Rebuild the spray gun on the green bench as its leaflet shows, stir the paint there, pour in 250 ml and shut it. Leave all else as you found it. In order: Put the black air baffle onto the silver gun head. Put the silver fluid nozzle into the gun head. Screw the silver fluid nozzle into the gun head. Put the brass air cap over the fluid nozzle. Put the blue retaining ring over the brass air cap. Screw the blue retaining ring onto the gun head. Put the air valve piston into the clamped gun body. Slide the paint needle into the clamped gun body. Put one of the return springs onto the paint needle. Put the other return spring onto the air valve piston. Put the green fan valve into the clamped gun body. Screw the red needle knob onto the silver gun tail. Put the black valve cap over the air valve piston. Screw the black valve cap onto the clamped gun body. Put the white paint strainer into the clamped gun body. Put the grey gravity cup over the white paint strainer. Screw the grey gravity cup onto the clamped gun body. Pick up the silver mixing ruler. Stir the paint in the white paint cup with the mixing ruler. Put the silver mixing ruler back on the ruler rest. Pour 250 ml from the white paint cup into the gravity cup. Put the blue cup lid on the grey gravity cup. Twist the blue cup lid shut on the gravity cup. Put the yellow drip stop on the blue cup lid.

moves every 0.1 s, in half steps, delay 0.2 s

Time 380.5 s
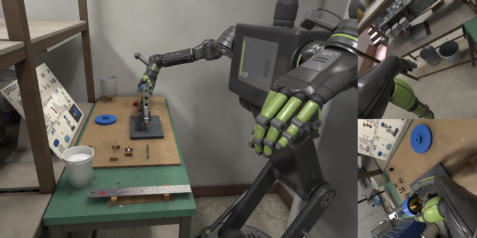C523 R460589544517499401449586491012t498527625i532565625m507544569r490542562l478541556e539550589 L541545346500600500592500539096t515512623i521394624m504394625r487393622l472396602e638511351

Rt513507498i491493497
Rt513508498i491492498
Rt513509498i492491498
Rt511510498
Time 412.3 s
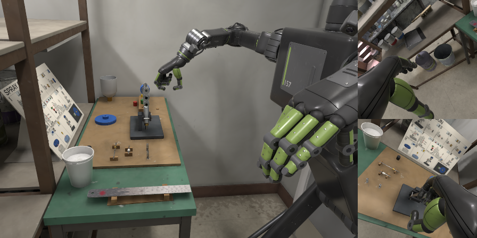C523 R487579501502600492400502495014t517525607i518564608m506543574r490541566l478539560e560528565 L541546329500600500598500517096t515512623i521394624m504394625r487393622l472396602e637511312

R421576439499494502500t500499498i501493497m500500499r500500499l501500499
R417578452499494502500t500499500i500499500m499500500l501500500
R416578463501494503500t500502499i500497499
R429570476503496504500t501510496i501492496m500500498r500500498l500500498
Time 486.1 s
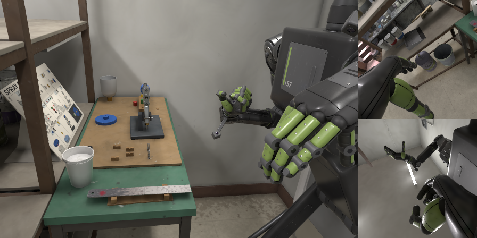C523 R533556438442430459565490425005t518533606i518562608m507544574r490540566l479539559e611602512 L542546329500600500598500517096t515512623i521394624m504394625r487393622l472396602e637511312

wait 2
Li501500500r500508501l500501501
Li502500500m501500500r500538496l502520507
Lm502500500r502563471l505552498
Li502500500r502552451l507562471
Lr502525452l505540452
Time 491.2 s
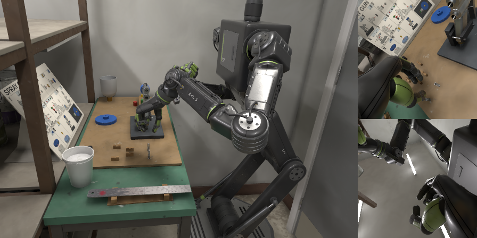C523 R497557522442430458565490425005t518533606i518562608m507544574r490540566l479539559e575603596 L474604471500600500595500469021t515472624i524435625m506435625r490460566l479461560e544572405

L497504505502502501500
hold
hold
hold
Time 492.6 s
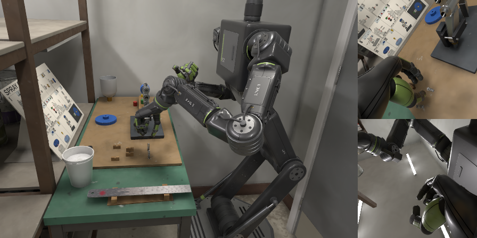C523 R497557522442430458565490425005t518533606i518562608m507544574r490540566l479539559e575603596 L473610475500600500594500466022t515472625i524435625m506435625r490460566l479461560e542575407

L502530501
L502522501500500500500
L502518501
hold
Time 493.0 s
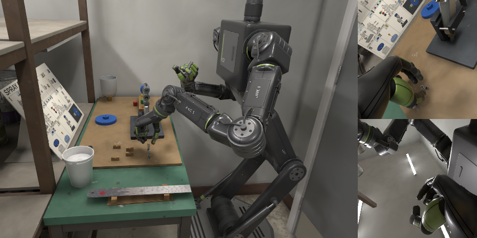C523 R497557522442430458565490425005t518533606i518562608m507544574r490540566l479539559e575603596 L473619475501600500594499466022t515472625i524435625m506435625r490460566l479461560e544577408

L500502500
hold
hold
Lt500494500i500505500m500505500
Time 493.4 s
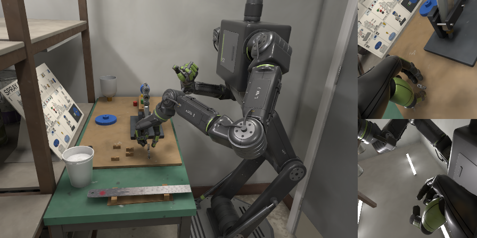C523 R497557522442430458566490425005t518533606i518562608m507544574r490540566l479539559e575603596 L473621475501600500594499466022t515472625i524435625m506435625r490460566l479461560e545578409

hold
Lt500494500i500505500m500506500
Lt500495500i500505500m500506500
Lt500495500i500505500m500506500
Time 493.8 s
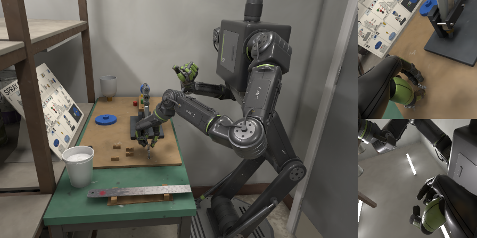C523 R497557522442430458565490425005t518533606i518562608m507544574r490540566l479539559e575603596 L473621475501600500594499466013t515467625i524439625m506439626r490460566l479461560e545578409

Lt500495500i500506500m500506500
Lt500495500i500506500m500506500
Lt500498499i500502499m500501499
Lt500493497i499502498m500502498r500500498l500500498
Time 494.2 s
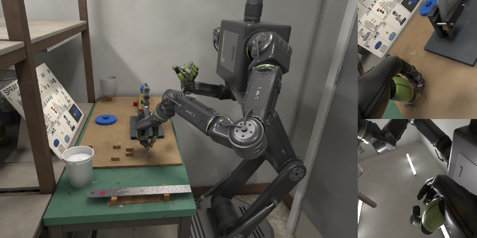C523 R497557522442430458565490425005t518533606i518562608m507544574r490540566l479539559e575603596 L473621475501600500594499466002t515462625i524444626m506445626r490460566l479461560e545578409

Lr500500497l500500497
Lt500493498i499503500m500504499r500500497
Li499504499r500500497l501500497
Lr500500497
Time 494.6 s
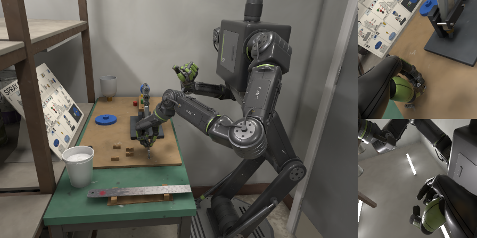C523 R497557522442430458565490425005t518533606i518562608m507544574r490540566l479539559e575603596 L473621475501600500594499466000t515460624i524445625m507446625r490460564l479461558e545578409

hold
Lt501493498i499503499r500499498l500499498
hold
hold
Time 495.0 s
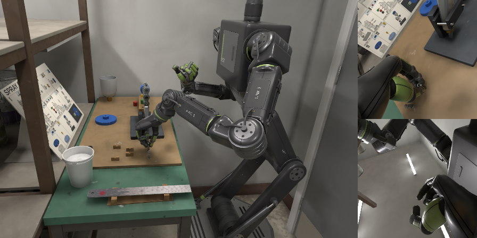C523 R497557522442430458565490425005t518533606i518562608m507544574r490540566l479539559e575603596 L473621475501600500594499466000t515461624i524446625m507447626r490460561l479461555e545578409

Lr499499499l500499499
hold
hold
hold
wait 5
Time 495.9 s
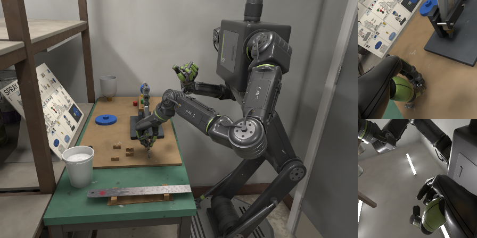C523 R497557522442430458565490425005t518533606i518562608m507544574r490540566l479539559e575603596 L473621475501600500594499466000t515461624i524445626m507447626r490459559l478459553e545578409

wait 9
Lt500494498m499504498
hold
hold
L501488503t501492498i499504499m500504498r500499499
L501474503r500499498l500500499
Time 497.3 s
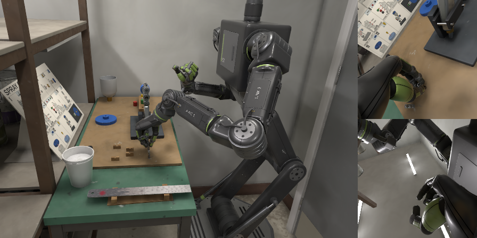C523 R497557522442430458565490425005t518533606i518562608m507544574r490540566l479539559e575603596 L473621475501600500594499466000t515461624i524445626m506447626r490459559l478459553e545578409

L499462502i499506498m500501499
L499456502503498499500i498507497m500501499l500500499
L498450513515492496500r500499499
L495448524530486493500t501493497i499506498m500502499
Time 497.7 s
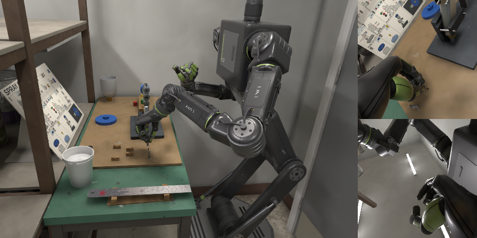C523 R497557522442430458565490425005t518533606i518562608m507544574r490540566l479539559e575603596 L473616475501600500594499466000t515459624i524445626m506450624r490458558l478459553e544577408

L493452537545482491500
L492456543554476491500
L495460542556474490500
L497466538556474490500t500497499
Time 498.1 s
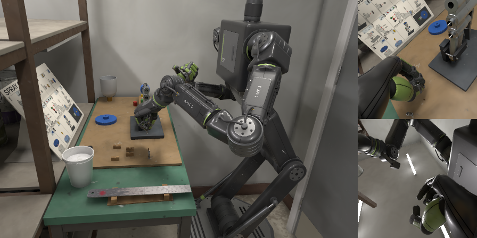C523 R497557522442430458565490425005t518533606i518562608m507544574r490540566l479539559e575603596 L472606480504598521597501475000t515457623i525446626m506450624r490457557l478459552e543576408

L498472530556474490500e535520506
L499476524556474490500t500498500m500501500e542522505
L502478519555474492500l501499499
L504480515556474490500m500501500
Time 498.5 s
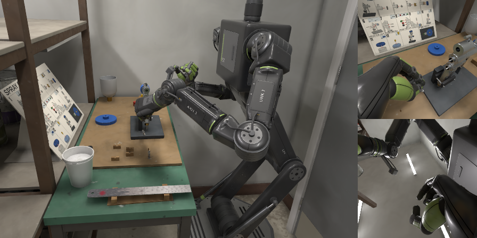C523 R497557522442430458566490425005t518533606i518562608m507544574r490540566l479539559e575603596 L471598490504580560600500494000t516454622i524450624m506451623r490457557l478459552e548581410

L502480510556474490500
L501482507556474490500
L501486507555476492500
L501486507551476492500
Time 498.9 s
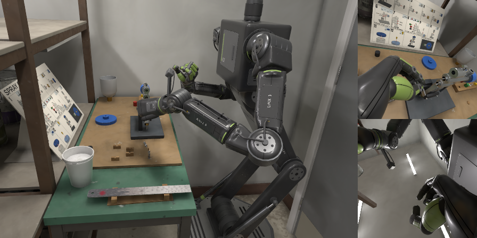C523 R497557522442430458566490425005t518533606i518562608m507544574r490540566l479539559e575602596 L471592494493544589599489513000t516454623i524448625m506451624r490457557l479458551e559587413

L499488506544480493500t499501500i499502499m500499500r500501500l500501501
L499492511534484494500t500502500i499501500r500501502l500501502
L496496516524488496500m499499501l500501502
L497498519515492496500r500501502l501501502
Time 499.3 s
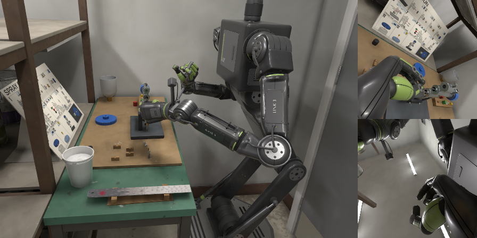C523 R497557522442430458566490425005t518533606i518562608m507544574r490540566l479539559e575602596 L470588496481514597595478522000t516454623i524447625m506450624r490457557l478458551e569594420

L498500513
L500500504503500499500r500500501
L499498502t500501500r500500501l500500501
hold
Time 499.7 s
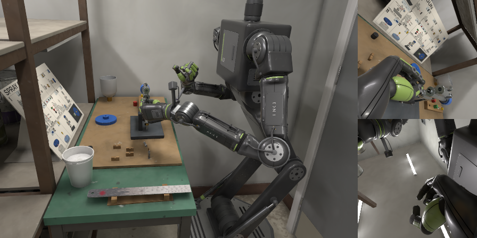C523 R497557523442430458566490425005t518533606i518562608m507544574r490540566l479539559e575602596 L470587499475503597593473525000t516455622i524447626m505450625r490459559l479460554e571599427

L500500500497500501500
L501504498489502499500t500505501i500498500m500495501r500500501l500500501
L501508494479504498500t500512501i501492500m500488501r500501503l501501502
L500514487468506497500t500516501i502488500m500485501r500502504l501501504
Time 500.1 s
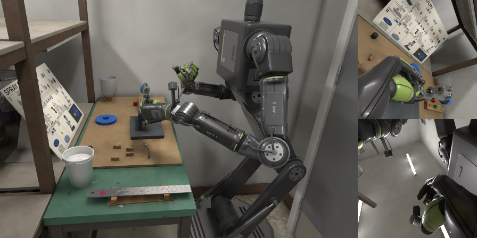C523 R497557522442430458566490425005t518533606i518562608m507544574r490540566l479539559e575602596 L470587498475503597593473525000t516455622i524447626m505450625r490459560l478460555e571599427

L499522479460508496500t500512501i500490500m501489500l500501504
L495524478451510496500r500500502l500500502
L494524477442510496500r500500502l500500501
L492522476438512494500r500499501
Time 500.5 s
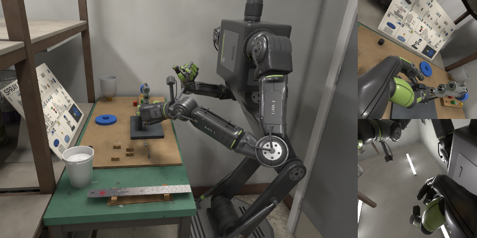C523 R497557522442430458565490425005t518533606i518562608m507544574r490540566l479539559e575602596 L470592495480528594594477526020t516471624i525436626m506435625r490460564l479461559e568596423

L494518477438512494500t499500501m500501500
L496514476440512495500
L499512475440512495500t499499500
L503510475438512494500
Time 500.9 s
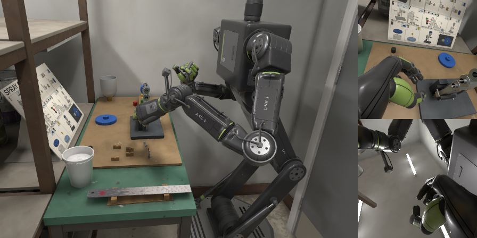C523 R497557522442430458565490425005t518533606i518562608m507544574r490540566l479539559e575602596 L469599489489567573595486527022t515472625i524435626m506435625r490460566l479461559e557591418

L510508476438512494500
L514508476440512495500
L517510475445510495500
L516510477453508497500
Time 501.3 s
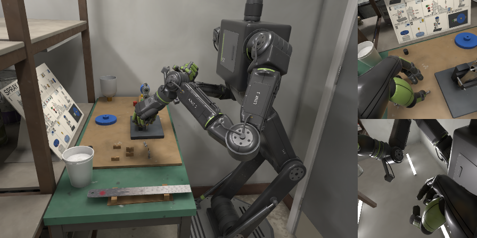C523 R497557522442430459565490425005t518533606i518562608m507544574r490540566l479539559e575602596 L470603482497593537597494523021t515471624i524435626m506435625r490460566l479461559e545585416

L513510482463508497500
L505512489475506497500
L501514494483504498500
L498510499491502500500
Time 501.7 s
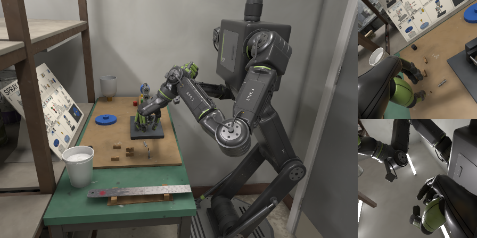C523 R497557522442430459565490425005t518533606i518562608m507544574r490540566l479539559e575602596 L473606476500600506598499518021t515471624i524435626m506435625r490460566l479461559e538582417

L500502500
L500498500
hold
hold
Lt500504501i499494501m500503498
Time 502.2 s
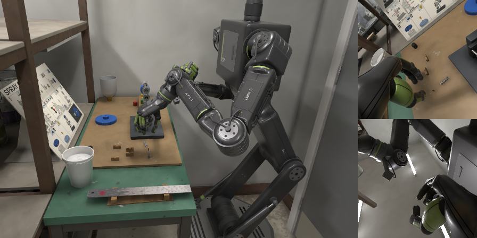C523 R497557522442430458565490425005t518533606i518562608m507544574r490540566l479539559e575602596 L473607475501600500599499517021t515471624i524435626m506435625r490460566l479461559e536582418

Lt500517502i497481502m499515486
Lt500531501i494469500m499521468
Lt500534498i495468497m500516457
Lt500525496i494479496m501506469
hold
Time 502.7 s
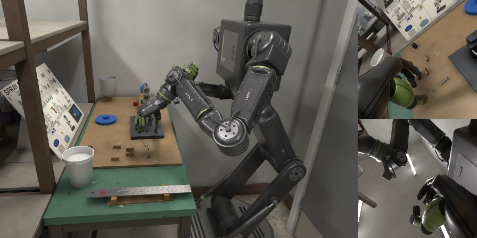C523 R497557522442430458565490425005t518533606i518562608m507544574r490540566l479539559e575602596 L473607475501600500599499517039t515487627i521415628m505451609r490460566l479461559e536582418

Lm501500495
Lm500499496
hold
hold
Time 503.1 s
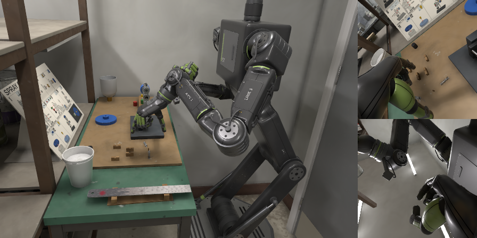C523 R497557522442430458565490425005t518533606i518562608m507544574r490540566l479539559e575602596 L473607475501600500599499517071t515512623i515395624m506457577r490460566l479461559e536582418

hold
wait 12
L500512509504492500500t501485502i500514502
L498526517510486503500t501482499i500517498
L497534521513484504500t500484496i500515496
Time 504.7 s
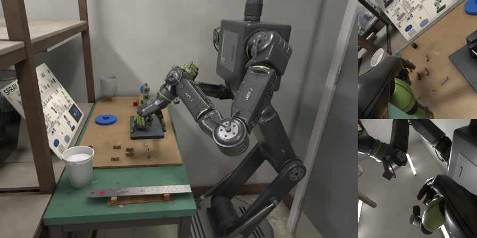C523 R497557522442430458565490425005t518533606i518562608m507544574r490540566l479539559e575602596 L473607475501600500599499517072t515512623i515395624m506456574r490460566l479461559e536582418

L494534521513484504500t500488489i500513485
L491532522513484504500t501489485i501511485
L488530523513484504500t501489488i501510489
L491530518511486505500t501488493i501509496
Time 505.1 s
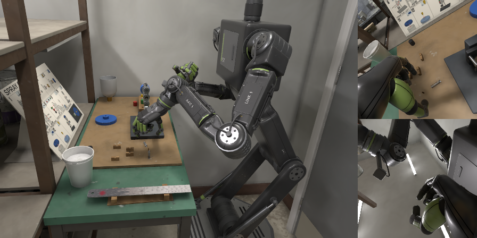C523 R497557522442430458565490425005t518533606i518562608m507544574r490540566l479539559e575602596 L471615480498599510596499529037t515490616i515419615m506456574r490460566l479461559e539587422

L494528513507490504500t500491497i501511499
L497518505t500493500i500503500
Lt500499499i500501499m500500498r500500499l500500499
Lt500502500i500504500m501500500r500500501l501500500
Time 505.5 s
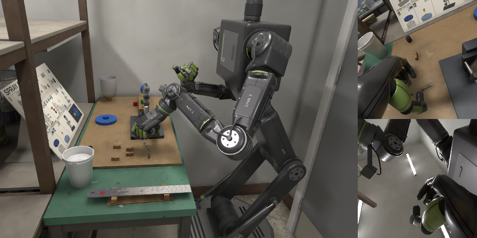C523 R497557522442430459565490425005t518533606i518562608m507544574r490540566l479539559e575602596 L469621483494598517593499537018t517476607i517432608m506456574r490460566l479461559e541591426

Lt501500500i500501500m500500501r500500501
Lt500499499i500503499m500500499r500500499l500500499
Lt500496500i500502500m499500500r499500500l500500501
Lt500496500r500500501l500500501
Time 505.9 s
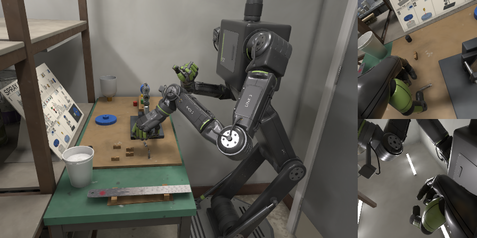C523 R497557522442430458565490425005t518533606i518562608m507544574r490540566l479539559e575602596 L469621483494598517593499537016t517476607i517433608m506456574r490460566l479461559e542592426

Lt501496501m500500501r500500501l500500501
Lt500499499i500502499l500500499
L502502501t500498500i500501500l500500499e498496495
L502506501t500500499i500502499r500500499
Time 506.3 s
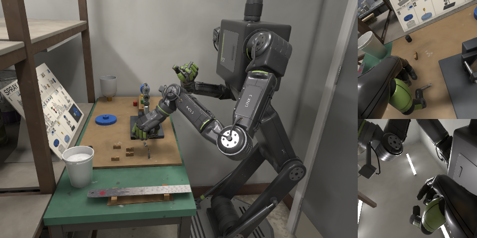C523 R497557522442430458565490425005t518533606i518562608m507544574r490540566l479539559e575602596 L469621483494598517593499537011t517471607i517435608m506457574r490460566l479461560e542592426

L500510500502500501500t500500501i500500501
L500510500t500499499i500502499m500500499
L502510501t500501500i500500501m500500501
L502510501t500499500m500500501r500500501
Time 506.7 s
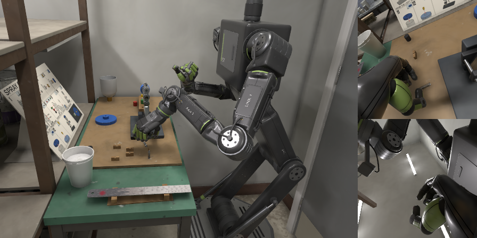C523 R497557522442430458565490425005t518533606i518562608m507544574r490540566l479539559e575602596 L469623483494598517593499537010t517471606i518436608m506456574r490460566l479461559e542591426

L502510501m500500501
L500510500t500499500
L500510500i500500499
L500510500
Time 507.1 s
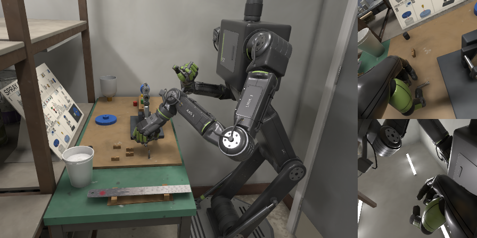C523 R497557522442430458565490425005t518533606i518562608m507544574r490540566l479539559e575602596 L469625483494598518593499537009t517470606i518436608m506457574r490460566l479461559e543592426

L502508501
L502508501
L502508501
L500510500
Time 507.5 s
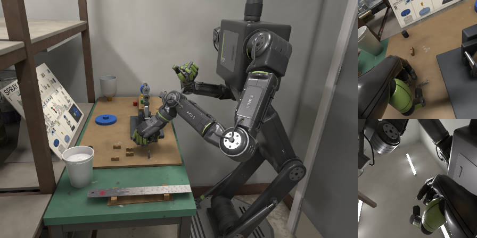C523 R497557522442430458565490425005t518533606i518562608m507544574r490540566l479539559e575602596 L469628483494598518593499537009t517470606i518436607m506457574r490460566l479461559e544592426

L500508500
L500504500
L502502501
L502502501
